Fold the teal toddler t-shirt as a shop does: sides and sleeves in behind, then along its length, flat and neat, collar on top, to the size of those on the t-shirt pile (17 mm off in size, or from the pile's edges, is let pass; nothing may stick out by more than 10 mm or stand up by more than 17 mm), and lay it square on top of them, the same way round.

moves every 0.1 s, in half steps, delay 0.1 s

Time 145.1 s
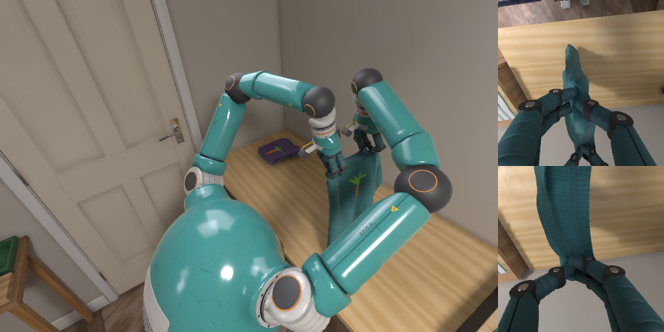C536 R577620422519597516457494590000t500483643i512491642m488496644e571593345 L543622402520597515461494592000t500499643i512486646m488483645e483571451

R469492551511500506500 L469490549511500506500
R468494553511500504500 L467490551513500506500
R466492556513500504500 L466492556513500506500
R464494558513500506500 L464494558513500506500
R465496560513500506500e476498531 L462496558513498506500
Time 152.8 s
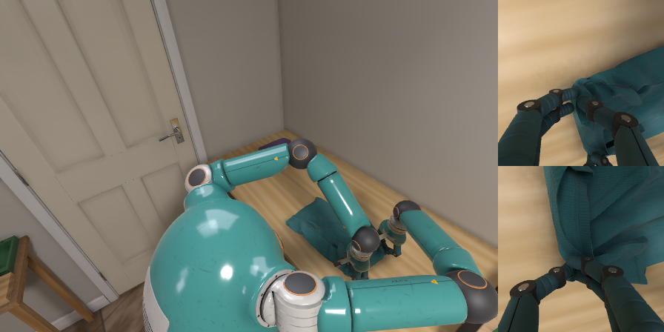C536 R596714398494598520458479589000t500483643i512489641m488496644e589639315 L562715378502598522478479595016t500514644i512482646m488480645e525614413

Lt500511501
Lt500503500i500498500m500498500
hold
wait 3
L500498500
L500484500
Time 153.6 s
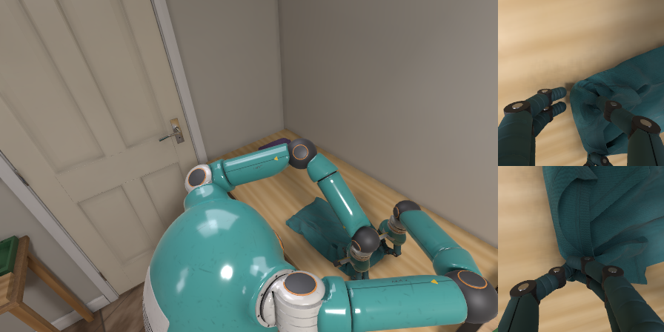C536 R596714398494598520458479589000t500483643i512489641m488496644e589639315 L562715378502598522478479595040t500529645i512472646m488472647e525613414

L500470500
L500460500
L500456500
L498460502498506500500
L497468507494512501500
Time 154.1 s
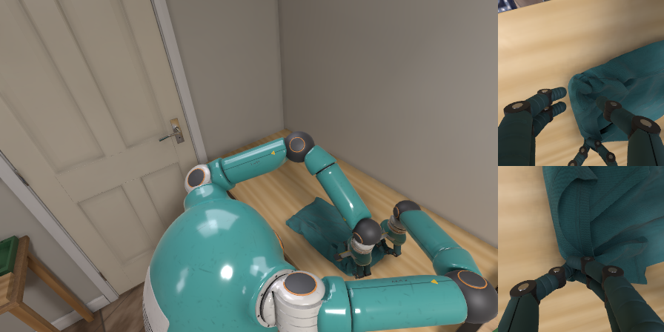C536 R596714398494598520458479589000t500483643i512489641m488496644e589639315 L562705378503598521480480596040t500529645i512472646m488472647e523607416

L496476523493520503500
L495480540491526506500
L492482563487530507500
L489482580487532505500
L485484592487534505500
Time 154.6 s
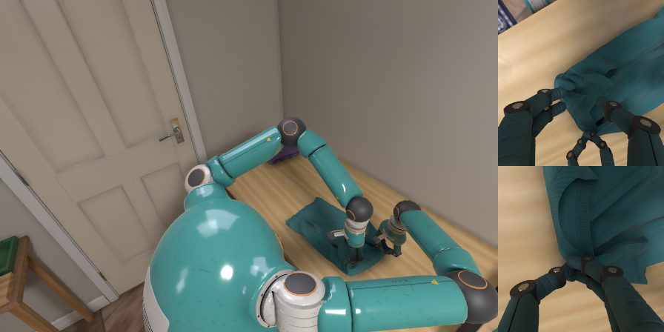C536 R596714398494598520458479589000t500483643i512489641m488496644e589639315 L560699391503599510505490599040t500529645i512472646m488472647e518602435

L485490599487534507500
L488494598489534506500
L490498594491536506500
L489500592494534503500
L491502591498532502500
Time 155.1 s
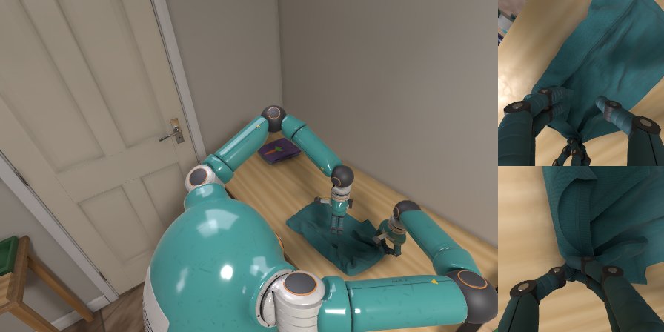C536 R596714398494598520458479589000t500483643i512489641m488496644e589639315 L557697417500600500537500593040t500529645i512472646m488472647e505605462

L491506591502532502500
L492508593502532500500
L492510593500532500500
L493512589500530500500e463512538
L493514581500528500500
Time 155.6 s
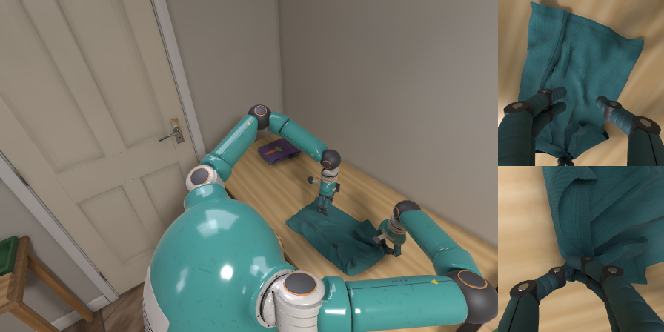C536 R596714398494598520458479589000t500483643i512489641m488496644e589639315 L554699440500600499561500579040t500529645i512472646m488472647e496609473

L494512573502528500500
L492516565502528502500
L494516554500526500500
L494518542500522500500
L494518534502518500500
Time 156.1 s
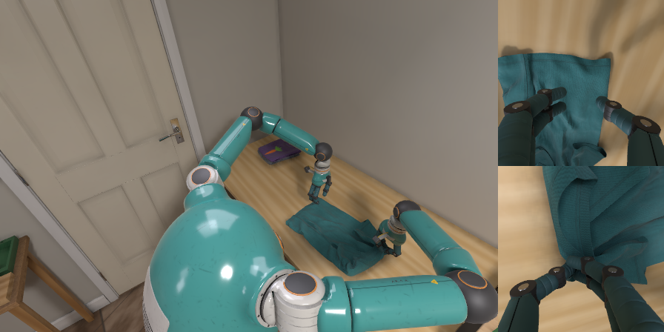C536 R596714398494598520458479589000t500483643i512489641m488496644e589639315 L552704458500600499579500561040t500529645i512472646m488472647e488613480

L493528526502512500500
L496536519500508500500
L496538513
L498532509500502500500
L497518505500502500500
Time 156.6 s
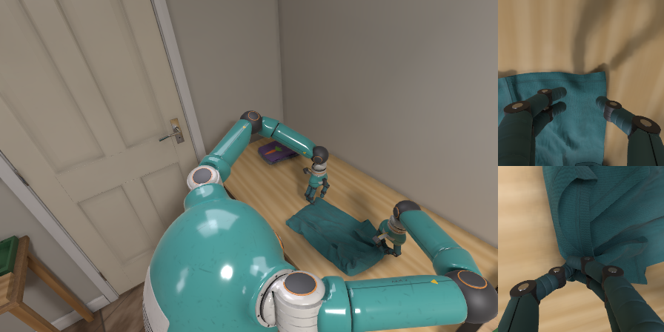C536 R596714398494598520458479589000t500483643i512489641m488496644e589639315 L551712464500600500584500554040t500529645i512472646m488472647e487618483

L500506502
hold
hold
L500508500
L498514500
L498518502
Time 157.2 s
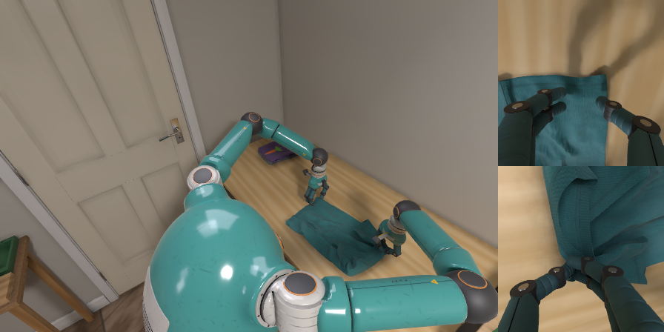C536 R596714398494598520458479589000t500483643i512489641m488496644e589639315 L551715464500600500585500553040t500529645i512472646m488472647e487621483

L498518502
L500514500
L500510500
L500510500
L500510500
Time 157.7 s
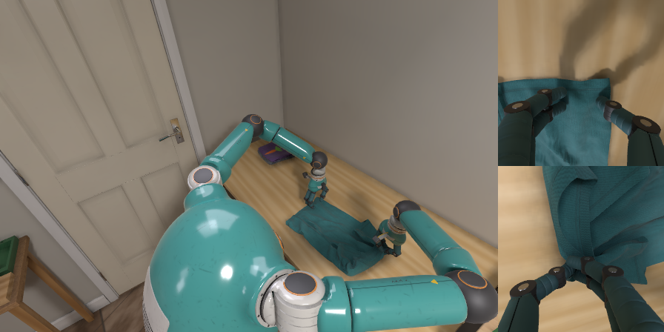C536 R596714398494598520458479589000t500483643i512489641m488496644e589639315 L550719465500600500584500553040t500529645i512472646m488472647e488623483

L500508500
L500508500
hold
hold
hold
Lt500496500i500504500m500504500
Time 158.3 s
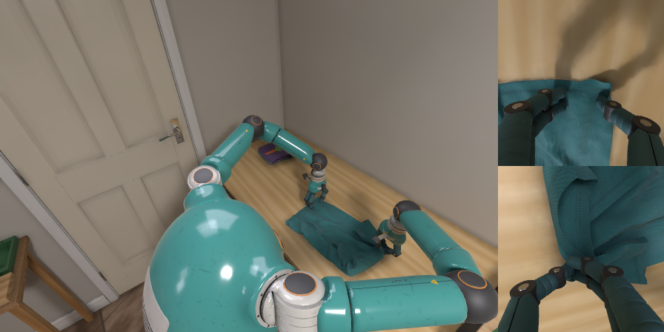C536 R596714398494598520458479589000t500483643i512489641m488496644e589639315 L550720465500600500585500553040t500529645i512472646m488472646e488623483

hold
Lt500496500i500504500
Lt500496500i500504500m500504500
Lt500496500i500504500m500504500
Lt500496500i500504500
Lt500496500i500504500m500504500
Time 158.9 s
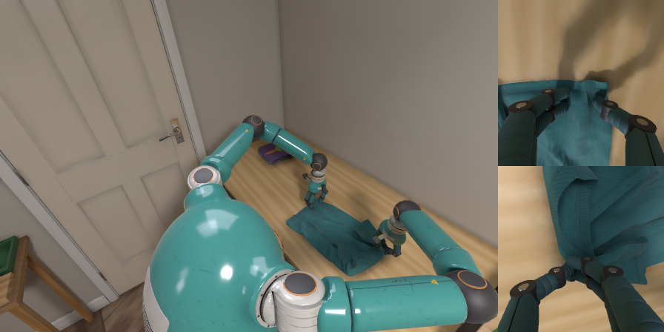C536 R596714398494598520458479589000t500483643i512489641m488496644e589639315 L551720465500600500584500553030t500524645i512477646m488476646e488623483

Lt500496500i500504500
Lt500496500i500504500m500504500
Lt500496500i500504500
Lt500496500i500504500m500504500
Lt500496500i500504500
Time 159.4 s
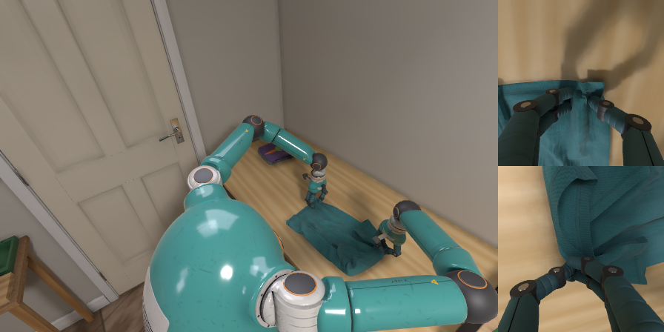C536 R596714398494598520458479589000t500483643i512489641m488496644e589639315 L551720465500600500584500553019t500518645i512483646m488481646e488623483

Lt500496501i500504501m500503501
Lt500496501i500504501m500503501
Lt500496500i500505500m500504500
Lt500494500i500506500m500505500
Lt500494500i500506500m500505500
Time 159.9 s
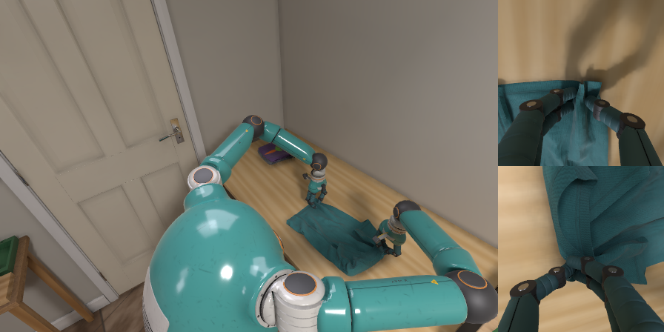C536 R596714398494598520458479589000t500483643i512489641m488496644e589639315 L551720465500600500584500553011t500514646i512487647m488484647e488623483

Li500506500m500505500
Lt500494499i500507499m500505500
Lt500499499i500507499m500506500
Li500507499m500506500
Lm500506499
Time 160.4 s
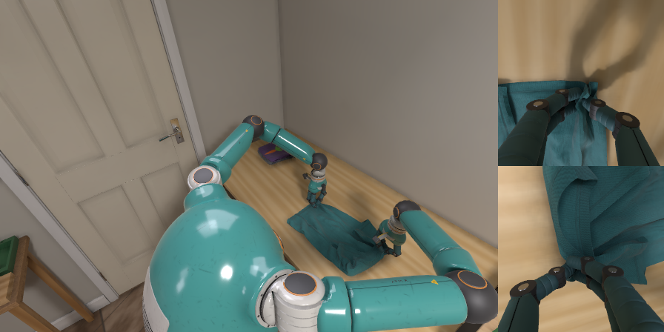C536 R596714398494598520458479589000t500483643i512489641m488496644e589639315 L551720465500600500584500553001t500510646i512493647m488489647e488623483

L498508502i500503499m500502499
Lt500486494i500510495m500510496
Lt500476487i500518490m500517491
Lt500469481i500524486m500523488
hold
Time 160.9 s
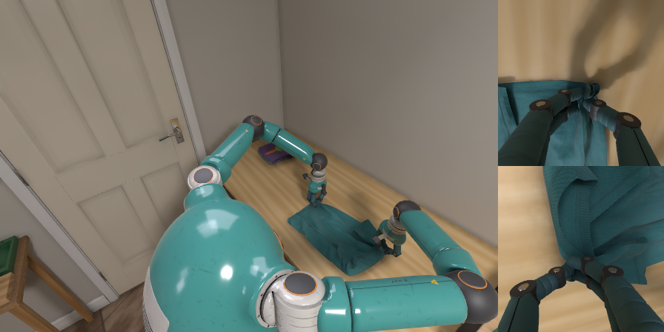C536 R596714398494598520458479589000t500483643i512489641m488496644e589639315 L551720465500600500584500553000t500509645i512496647m488494646e488623483

Lt500471482m500521489
hold
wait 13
R500492500497498496500 L496496499500500500500
R498482498495496495500 L496484499502500500500e496480499
R496472499493496493500 L498474500502500498500
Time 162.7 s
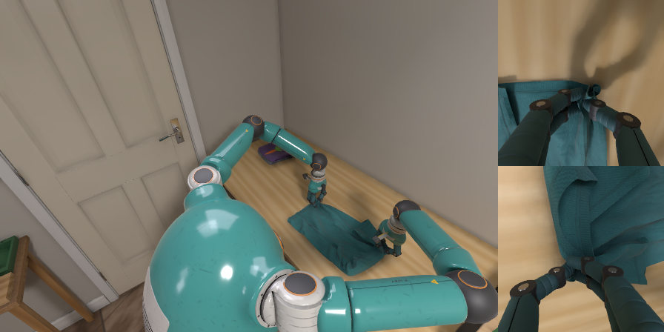C536 R596714398495598519458480588000t500483643i512489641m488496644e589639315 L550720465500600500585500553000t500509645i512497647m488494646e488623483

R495470497493496493500 L498468498502500498500
R496464499492496491500 L495462497501500496500
R495464495490494492500 L495460497503500495500
R491458496488494490500 L495456497
R491456494488494490500e497464515 L493452495504500497500
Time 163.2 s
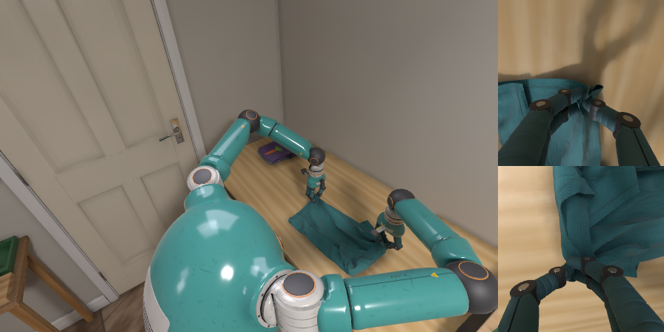C536 R595705397501599512453490588000t500484643i512489641m488496644e589633317 L550711464504600502584496553000t500508645i512497647m488494646e485616484

R489454494492496489500e496462509 L491450496503500495500
R488452492496496491500 L491448496503500493500
R486452489500498492500 L488446492505500493500
R483450487504498491500 L486446491504500491500
R479446486506498489500 L484442489506500491500
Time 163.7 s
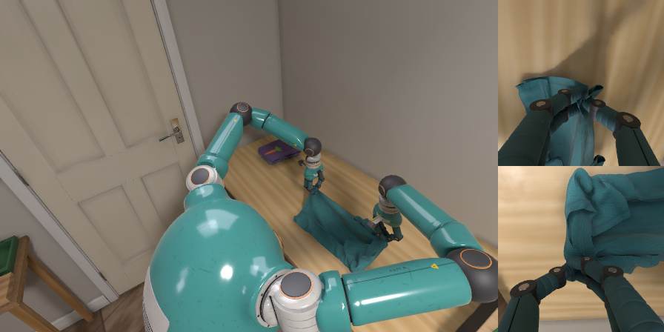C536 R592690394511599507449500586000t500484643i512489641m488496644e588623316 L547695463510599506584488553000t500508645i512497647m488494646e476607485

R477446484506500489500 L482442489506500491500
R477446484506500491500 L479442488506500489500
R474446483506498491500 L477442484506500489500e459468498
R472446481504498489500t500522489 L474442483508500488500
R472446481506500489500e488464478 L472440483508500488500
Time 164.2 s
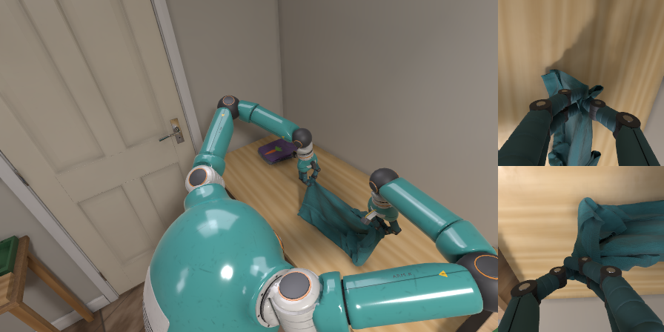C536 R586677390521597513448500585000t500485643i512486639m488496644e587617310 L542680460519597512582478552000t500508645i512497647m488494645e467600485

R472444481506500491500 L472438483506500489500
R470444481506498491500 L472440483506500491500
R472448481506498489500 L472444483508498490500
R474446483506498489500 L474442483508500488500
R477446484506500491500 L475442485506500489500
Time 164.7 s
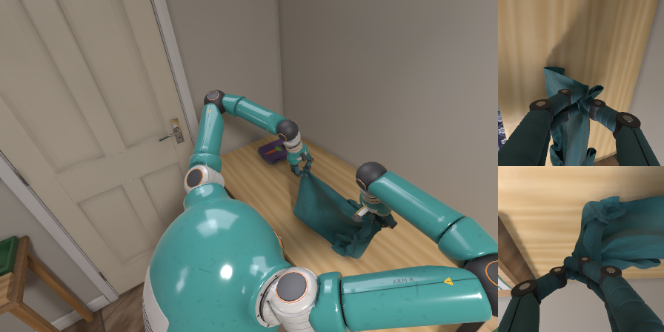C536 R578660385532593520447500585000t500485643i512486639m488497644e583607302 L534662454531593520579464550000t500508645i512497647m488494645e454593484

R479446486506500489500 L477442486506500489500e468502502
R479446488506500489500e483470485 L479444486508500488500e474506505
R479448486506500489500 L479446488508500488500e478506504
R481448487508500488500 L479446488508500488500e482504503
R482454489506500489500 L480452490508500488500e486504501
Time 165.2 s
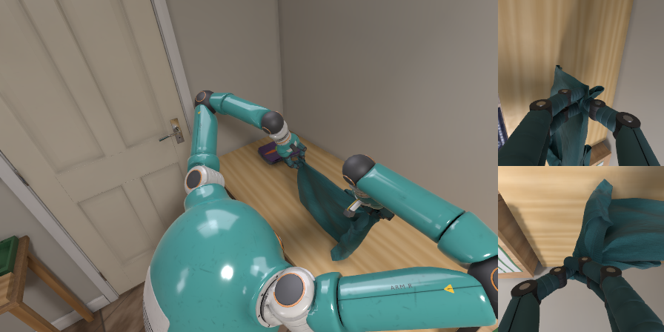C536 R572647381541588526447500585000t500485643i512486639m488497644e579601299 L529647451540588525574452547000t500508645i512497647m488494645e447593484

R484456489506500489500 L482454489506500489500
R486456491506500491500 L484456491506500491500
R488460490504500491500 L486458491506500491500e496500499
R488464490504500491500 L488462490506498491500
R488468492505500493500 L488468492505498493500
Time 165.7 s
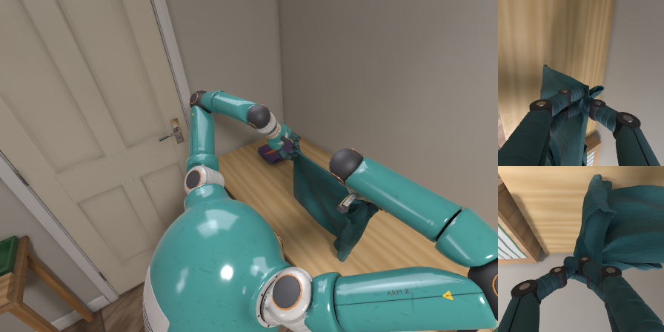C536 R568633378550581531446501584000t500485643i512486639m488497644e575595296 L524634448550581531568441543000t500508645i512497647m488494645e444593484

R489470494505500493500 L489468494505500493500e498500500
R491474496503500495500 L491474496503500493500
R493480497503500495500 L491480496503500495500
R498490498 L495488497
R500496498
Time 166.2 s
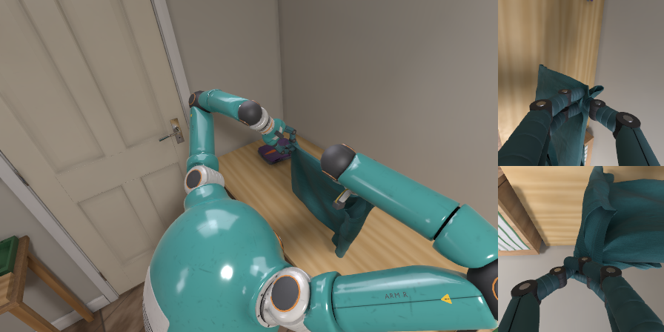C536 R566627377554577534446500584000t500485643i512486639m488497644e574593295 L521627446554577534565436541000t500508645i512497647m488494645e443593484

hold
hold
hold
hold
hold
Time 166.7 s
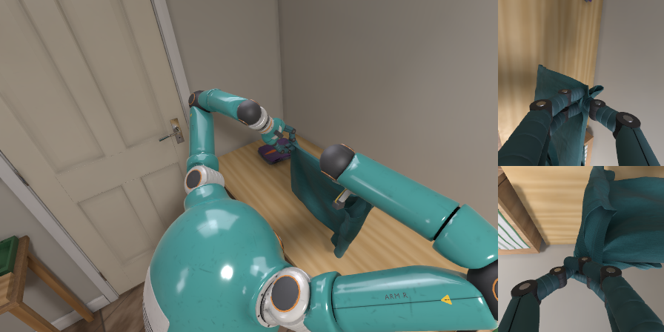C536 R566626376554577534446500584000t500485643i512486639m488497644e574592294 L521626446554577535565436541000t500508645i512497647m488494645e443593484

hold
hold
hold
hold
hold
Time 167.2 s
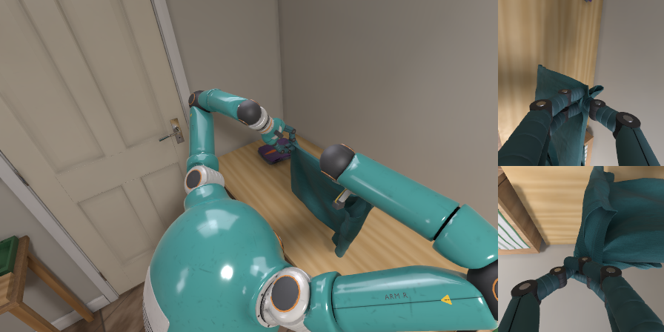C536 R566626376554577534446500584000t500485643i512486639m488497644e574592294 L521626446554577535565436541000t500508645i512497647m488494645e443593484

hold
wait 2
R495508495498500502500 L495508497498500502500
R488516490495500507500 L493518495497500505500
R486522489496500509500 L491524496495500507500
R488526488494500509500 L491528496493500507500
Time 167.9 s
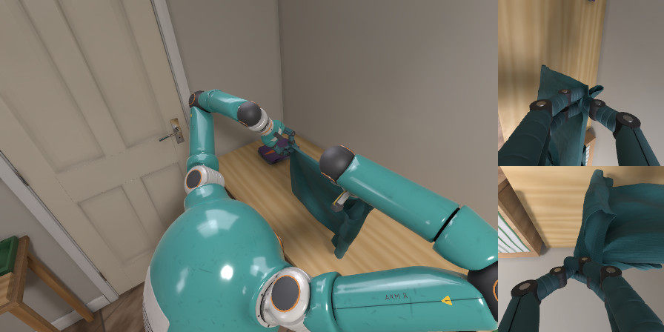C536 R563629375551580533446500584000t500485643i512486639m488497644e574593294 L520630445551579533567439542000t500508645i512497647m488494645e443593484

R488528488492500512500 L493530495494500509500
R490530490492500512500 L493534495494500511500
R495534493494500511500 L495536497492500512500
R499536496494500511500 L500538498492500512500
R507538503494500509500 L502540502494500509500
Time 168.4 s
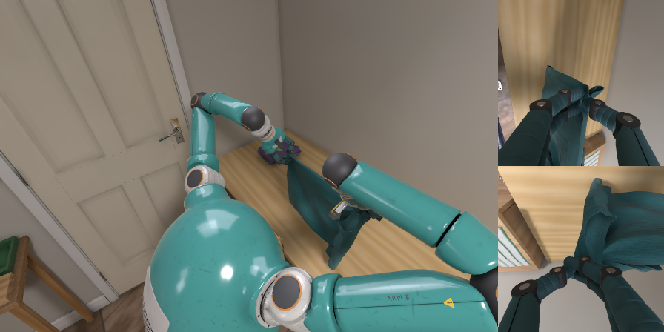C536 R561638372542586527446500584000t500485643i512486639m488497644e576596294 L518639444543586527573449546000t500508645i512497647m488494645e445596485

R514540509495500505500 L507544505495500507500
R523542514497500505500e510516508 L514546509497500505500
R530544519497500505500e511518506 L521546512497500505500
R534546520497500505500 L525548515497500505500
R537546523497500507500 L530548519497500505500e519514504
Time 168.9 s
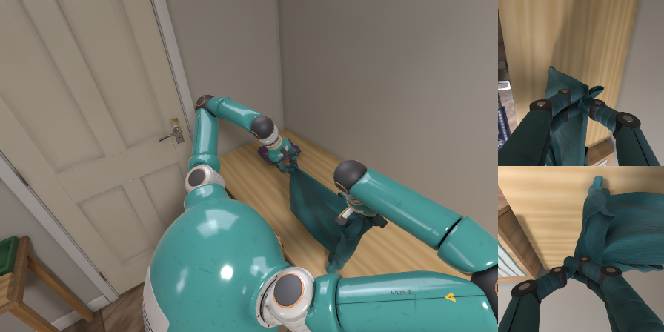C536 R568650377538590524446500584000t500485643i512486639m488497644e579601296 L522652447538589524575455548000t500508645i512497647m488494645e449600487

R537544523497500505500 L530548521497500505500
R535546522497500505500 L530546521497500505500
R535546522 L532546520497500505500
R537546521498500502500 L534546520499500504500
R537546523497500505500 L535546522499500504500
